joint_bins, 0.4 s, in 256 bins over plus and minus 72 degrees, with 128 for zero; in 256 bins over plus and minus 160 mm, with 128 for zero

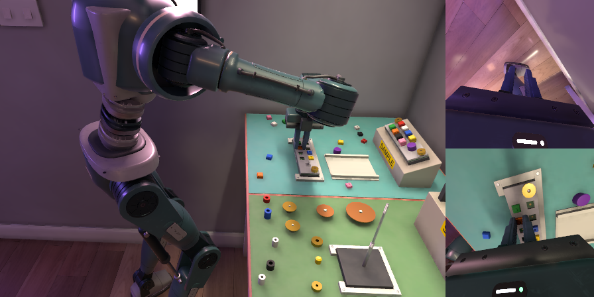R joints 73 43 -96 95 -104 74 1, 458 -205 835, -1 0 -100, 81 -58 0, 14. L joints 6 2 147 26 163 22 139, -7 319 404, -2 -1 -100, 100 1 -3, 21. Torso joints 430. Base. Camera -250 -831 1454, 45 68 -57, 84 -54 1

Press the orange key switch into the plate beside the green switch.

126 127 128 126 127 126 127 15 128 128 128 129 128 128 128 48 128 128 128 128
